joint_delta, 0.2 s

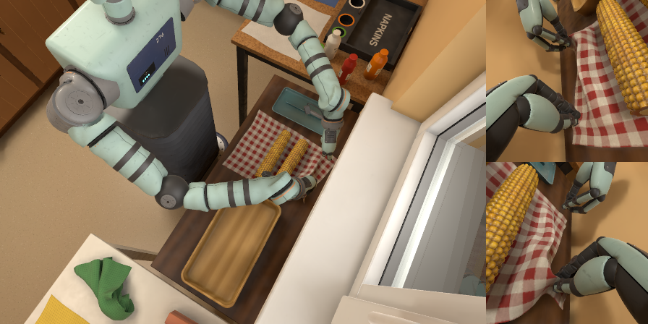R joints 62 19 -35 63 71 -68 -12, 643 -32 50, 18 -7 -98, 46 89 2, 0, tips 11 32 106, 18 42 105, 4 43 107. L joints 68 40 -58 68 94 -53 -20, 643 123 48, 17 7 -98, -45 89 -1, 0, tips 11 -39 104, 18 -43 106, 3 -40 104. Torso joints 207. Base. Camera 603 -333 984, -18 29 -94, 85 52 -1

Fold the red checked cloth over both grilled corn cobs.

R500499500498500501498500t502514496i499492497m500494497 L500499500498501500498500t501500499i500503499m499499501 B500500500
